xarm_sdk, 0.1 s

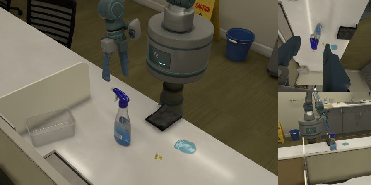R 574 166 301, -1 28 -96, -97 22 7, 67. Camera 1341 937 1022, -60 -54 -60, -69 72 5
arm.set_servo_cartesian([573.9, 165.5, 300.8, 175.7, 15.8, -103.7])
arm.set_gripper_position(633)

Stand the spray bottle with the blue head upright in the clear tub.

arm.set_servo_cartesian([587.6, 189.9, 292.2, 178.4, 18.9, -94.4])
